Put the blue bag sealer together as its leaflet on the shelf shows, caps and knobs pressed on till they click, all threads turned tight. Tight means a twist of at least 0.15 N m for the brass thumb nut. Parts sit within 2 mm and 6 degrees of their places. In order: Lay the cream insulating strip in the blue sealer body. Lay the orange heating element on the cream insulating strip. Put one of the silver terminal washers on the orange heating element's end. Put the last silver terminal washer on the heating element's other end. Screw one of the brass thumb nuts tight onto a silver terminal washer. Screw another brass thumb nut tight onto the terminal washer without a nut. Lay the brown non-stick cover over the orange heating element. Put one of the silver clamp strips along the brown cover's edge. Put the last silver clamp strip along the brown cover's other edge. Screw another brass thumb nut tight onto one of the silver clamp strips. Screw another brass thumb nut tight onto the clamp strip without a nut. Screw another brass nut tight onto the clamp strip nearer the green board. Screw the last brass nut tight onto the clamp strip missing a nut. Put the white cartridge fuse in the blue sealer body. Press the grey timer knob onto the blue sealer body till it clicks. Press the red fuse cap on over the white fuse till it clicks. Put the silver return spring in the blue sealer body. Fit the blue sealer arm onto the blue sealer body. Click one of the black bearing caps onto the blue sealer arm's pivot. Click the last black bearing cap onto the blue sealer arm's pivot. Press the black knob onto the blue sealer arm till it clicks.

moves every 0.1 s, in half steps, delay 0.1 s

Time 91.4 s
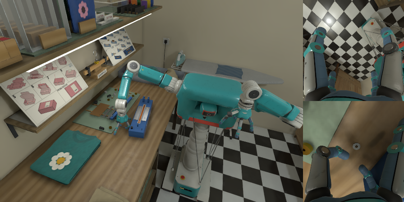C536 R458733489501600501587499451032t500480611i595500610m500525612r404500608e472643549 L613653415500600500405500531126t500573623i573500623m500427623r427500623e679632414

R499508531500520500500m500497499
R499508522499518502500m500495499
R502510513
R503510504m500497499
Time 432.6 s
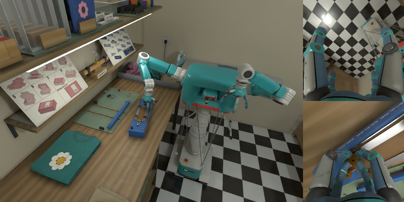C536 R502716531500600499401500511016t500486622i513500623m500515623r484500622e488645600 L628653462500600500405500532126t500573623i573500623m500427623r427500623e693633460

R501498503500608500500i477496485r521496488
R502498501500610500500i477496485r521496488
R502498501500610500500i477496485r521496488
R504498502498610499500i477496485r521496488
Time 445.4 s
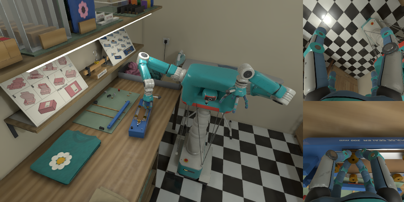C536 R502716531500600500419500441016t500485623i514500622m500514623r485500623e488645600 L628653462500600500405500532126t500573623i573500623m500427623r427500623e693633460

R504496502500610500500
R504496502498610499500
R504496502498608499500
R504496502500608500500
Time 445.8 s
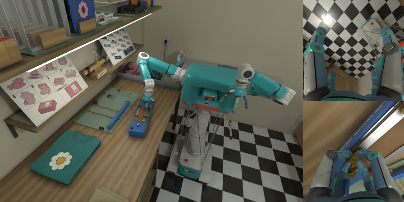C536 R502716531499600501405499530016t500485623i514500623m500515623r485500623e488645600 L628653462500600500405500532126t500573623i573500623m500427623r427500623e693633460

R504496502500610500500
R504496502498610499500
R502496501498610499500
R503496499500610500500
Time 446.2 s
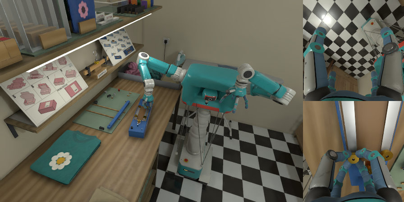C536 R502716531499600501458499591016t500485623i515500623m500514623r485500623e488645600 L628653462500600500405500532126t500573623i573500623m500427623r427500623e693633460

R503496499500610500500e503488495
R502496501498610499500
R502496501498610499500
R503496499500610500500
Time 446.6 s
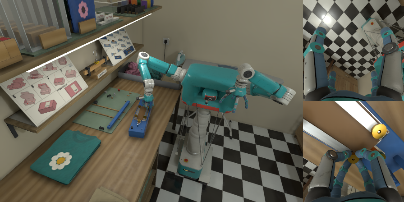C536 R502716531500600501529499596016t500485623i515500623m500514623r485500623e488644599 L628653462500600500405500532126t500573623i573500623m500427623r427500623e693633460

R503496499500610500500
R502496501500610500500
R502496501500610500500t500516491i477501486m499474483r523501486
R502496501500610500500
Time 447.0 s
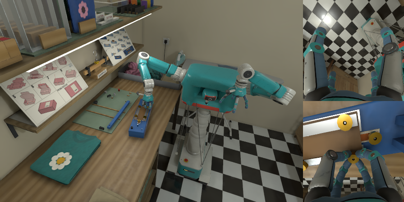C536 R502716531500600501594499534016t500485623i515500623m500514623r485500623e488644599 L628653462500600500405500532126t500573623i573500623m500427623r427500623e693633460

R502496501497608501500
R502496501497610501500
R502496501500610500500t500515492i479501487m499477485r521501487
R502496501500596500500t500507497i490500495m500489494r510500495
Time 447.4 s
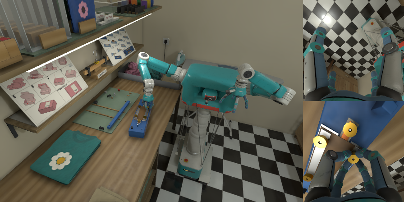C536 R502716531500600500588500453016t500485623i514500623m500514623r485500623e488645600 L628653462500600500405500532126t500573623i573500623m500427623r427500623e693633460

R502496501500574500500t500499500i501500500m500501500r499500500
R502496501498528499500t500498500i502500500m500502500r499500500
R502498501500474500500t500497500i503500500m500503500r498500500
R502498501500430500500t500497500i504500500m500503500r497500500
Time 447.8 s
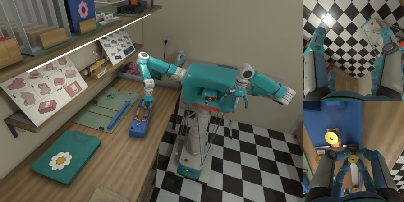C536 R502716531500600500554500416020t500483623i516500623m500516624r483500623e488645600 L628653462500600500405500532126t500573623i573500623m500427623r427500623e693633460

R502498501500404500500t500494499i507500500m500508499r494500499
R499498502500394500500t500493499e505492498
R499498502502392501500t500496500m500505500r496500500
R501498503502382501500t500499500
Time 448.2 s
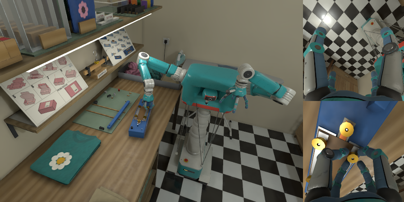C536 R502716531500600500593500462031t500477623i522500623m500522623r478500623e488645599 L628653462500600500405500532126t500573623i573500623m500427623r427500623e693633460

R502496501500386500500
R501496503500390500500t500501500
R500496500500390500500
R500498500500390500500
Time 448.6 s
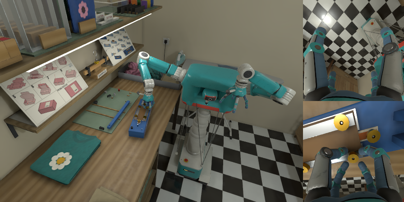C536 R503716531500600501593499537035t500476623i523500623m500524623r476500623e488644599 L628653462500600500405500532126t500573623i573500623m500427623r427500623e693633460

R500498500500390500500
R501498503500390500500
R501498503502390501500
R501498503499390502500
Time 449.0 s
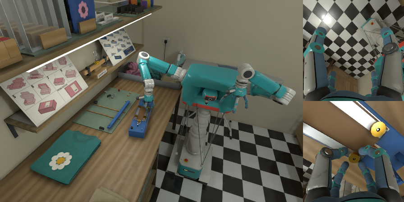C536 R503716531500600501525499597034t500476623i524500623m500524623r476500623e488644599 L628653462500600500405500532126t500573623i573500623m500427623r427500623e693633460

R500496500500390500500
R499498502500390500500
R500498500500390500500
R502498501500390500500
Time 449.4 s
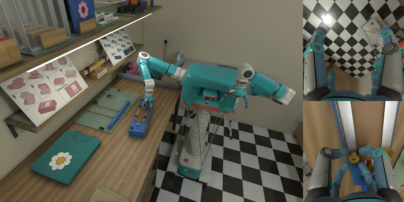C536 R502716531499600501454499589034t500476623i524500623m500524623r476500623e488644599 L628653462500600500405500532126t500573623i573500623m500427623r427500623e693633460

R502498501500392500500
R499496502500392500500
R499496502500390500500
R501498503500390500500
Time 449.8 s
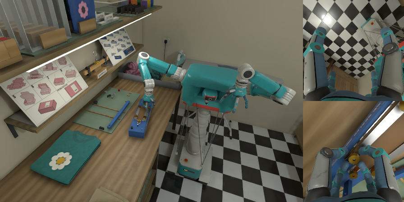C536 R503716531499600500401499516034t500476623i524500623m500524623r476500623e488645600 L628653462500600500405500532126t500573623i573500623m500427623r427500623e693633460

R502498501502390501500
R500498500502390501500
R500498500500390500500
R501498503500390500500e502498505
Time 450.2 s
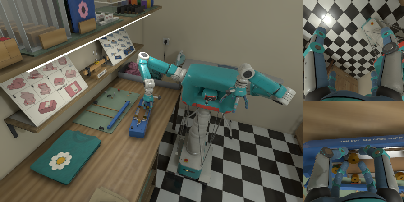C536 R502716531499600501422500438034t500476623i524500623m500524623r476500623e488645599 L628653462500600500405500532126t500573623i573500623m500427623r427500623e693633460

R501498503500390500500t500501500i499500500m500498500r502500500
R500498500500406500500t500504500i495500500m500495500r505500500
R500496500500424500500t500504500m500495500
R501498503500454500500t500504500i495500500m500495500r505500500
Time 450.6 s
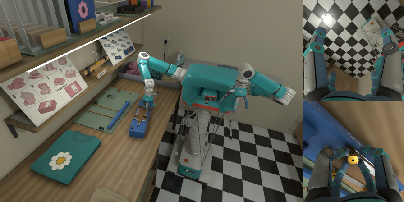C536 R503716531500600500489500401032t500477623i522500623m500523623r478500623e488645600 L628653462500600500405500532126t500573623i573500623m500427623r427500623e693633460

R502498501500482500500t500504500i495500500m500494500r505500500
Rt500504500i495500500m500494500r505500500
Rt500504500i495500500m500494500r500500499
Rt500499500i495500500r500500499
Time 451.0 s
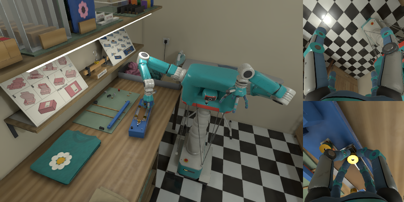C536 R503716531500600500510500401021t500482623i517500623m500516624r482500624e488645599 L628653462500600500405500532126t500573623i573500623m500427623r427500623e693633460

R499496502500520500500t500504498i494500497m500493497r508500497
R499496502500546500500t500510495i487500493m500485492r517500493
R499496502500572500500t500514493i482500489m500481488r521500489
R499496502500594500500t500514493i480500488m500479487r522500488
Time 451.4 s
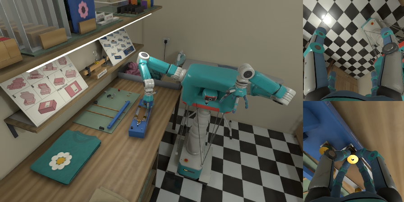C536 R503716531500600500494500400018t500483623i515500623m500515624r483500623e488645600 L628653462500600500405500532126t500573623i573500623m500427623r427500623e693633460

R501496503500606500500t500515492i478500487m500477486r523500487
R501494503498610499500t500516491i477500485m500476484r524500486
R501494503498610499500
R501494503500610500500
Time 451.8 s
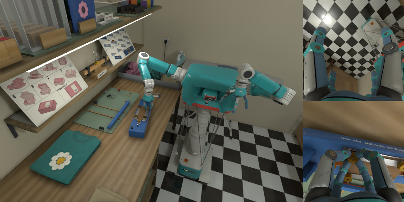C536 R502716531500600500426500432016t500484622i514500623m500514623r484500623e488645600 L628653462500600500405500532126t500573623i573500623m500427623r427500623e693633460

R504494502500610500500
R504494502500610500500
R504494502500610500500
R504494502500610500500
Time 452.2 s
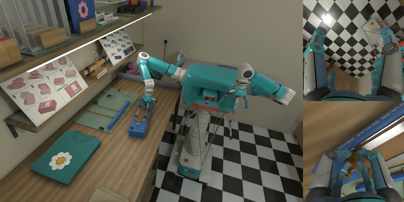C536 R502716531500600500400500499016t500485622i514500623m500514623r485500623e488645599 L628653462500600500405500532126t500573623i573500623m500427623r427500623e693633460

R504494502497610501500
R504494502497610501500
R504494502498610499500
R504494500500610500500
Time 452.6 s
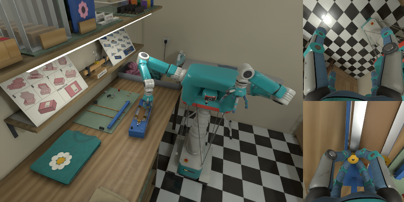C536 R502716531499600501432499573016t500485622i514500623m500514623r485500623e488645599 L628653462500600500405500532126t500573623i573500623m500427623r427500623e693633460

R504494500500610500500
R504494500498610499500
R503494499498610499500
R503494499498610499500
